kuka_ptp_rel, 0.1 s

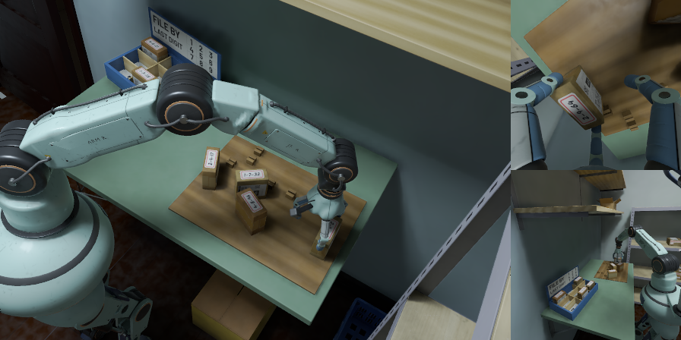R joints 57 55 64 5 59 -91, 345 -547 80, 0 -1 -100, 85 52 0, 101, tips 0 -62 147, 48 27 147, -50 30 147. Torso joints 310. Base. Camera -302 -671 1047, 57 28 -78, 53 -85 8

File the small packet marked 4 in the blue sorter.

PTP_REL {A1 0.03, A2 -0.42, A3 -0.03, A4 -0.03, A5 0.45, A6 0.02}
GRIP(83.8)
SET_thumb({thumb_x 0.0, thumb_y 1.2, thumb_z -0.1})
SET_middle({middle_x 0.2, middle_y -1.1, middle_z -0.1})
